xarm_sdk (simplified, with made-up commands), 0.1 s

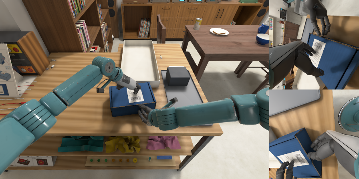R 522 -33 62, 81 53 -25, -21 -13 -97, 19, tips 15 28 125, 21 62 125, 4 62 125. L 616 38 103, 45 11 -89, 8 98 16, 69, tips 15 -4 125, 22 -88 125, 4 -89 126. Base. Head 0 46. Camera 136 0 598, 70 0 -72, 0 -100 0
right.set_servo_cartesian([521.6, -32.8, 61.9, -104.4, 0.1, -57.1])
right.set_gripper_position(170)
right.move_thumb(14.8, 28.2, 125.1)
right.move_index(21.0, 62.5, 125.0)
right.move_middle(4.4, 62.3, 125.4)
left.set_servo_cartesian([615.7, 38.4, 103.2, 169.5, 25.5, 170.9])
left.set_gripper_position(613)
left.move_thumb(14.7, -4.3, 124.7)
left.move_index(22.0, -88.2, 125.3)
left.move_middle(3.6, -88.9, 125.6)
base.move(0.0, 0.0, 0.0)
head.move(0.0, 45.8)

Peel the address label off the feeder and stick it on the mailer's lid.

right.set_servo_cartesian([523.4, -31.9, 59.4, -104.9, 0.1, -57.5])
right.set_gripper_position(35)
right.move_thumb(15.8, 38.2, 123.1)
right.move_index(21.0, 62.4, 125.0)
right.move_middle(4.3, 62.2, 125.5)
left.set_servo_cartesian([595.6, 36.5, 100.2, 169.0, 24.9, 170.5])
left.set_gripper_position(627)
left.move_thumb(14.6, -4.9, 124.7)
left.move_index(23.9, -90.4, 125.3)
left.move_middle(3.6, -89.1, 125.7)
head.move(0.1, 45.9)
